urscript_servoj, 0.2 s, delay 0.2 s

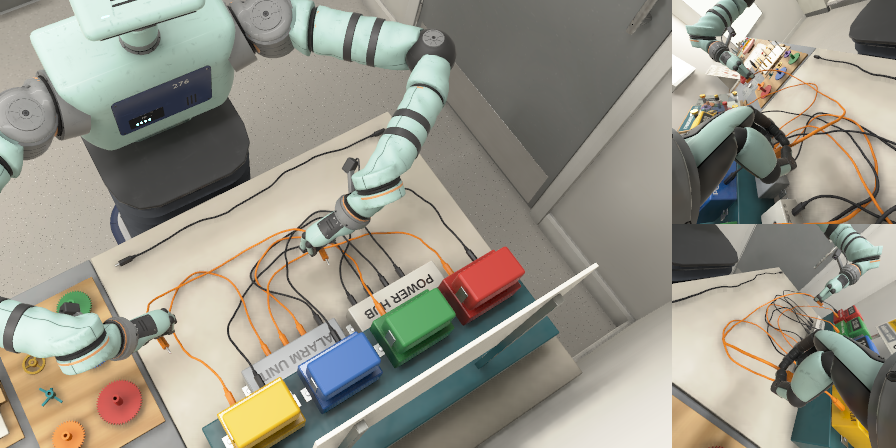R joints 79 75 -61 102 145 -79 -29, 476 -192 137, 0 0 -100, -3 100 0, 0, tips 14 32 90, 16 44 92, 5 38 53. L joints 86 70 -68 108 136 -68 -19, 466 127 138, 1 0 -100, -3 100 0, 0, tips 13 -32 90, 16 -44 92, 6 -37 53. Torso joints 218. Base. Camera 846 -162 1290, -32 27 -91, 50 86 8
servoj([1.3807, 1.3071, -1.0721, 1.7889, 2.5238, -1.3751, -0.5088]) # right
rq_move(255) # right
set_thumb([0.014, 0.032, 0.090]) # right
set_index([0.016, 0.044, 0.092]) # right
set_middle([0.005, 0.038, 0.053]) # right
servoj([1.5095, 1.2193, -1.1948, 1.8784, 2.3757, -1.1916, -0.3349]) # left
rq_move(255) # left
set_thumb([0.013, -0.032, 0.090]) # left
set_index([0.016, -0.044, 0.092]) # left
set_middle([0.006, -0.037, 0.053]) # left
set_torso([0.218])
set_base([0.000, 0.000, 0.0000])

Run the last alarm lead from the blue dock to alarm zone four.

servoj([1.3952, 1.2382, -1.0798, 1.7716, 2.4979, -1.3319, -0.4506]) # right
set_thumb([0.018, 0.053, 0.076]) # right
set_index([0.021, 0.024, 0.076]) # right
servoj([1.5089, 1.2188, -1.1947, 1.8763, 2.3768, -1.1923, -0.3366]) # left
set_thumb([0.018, -0.053, 0.075]) # left
set_index([0.021, -0.024, 0.074]) # left
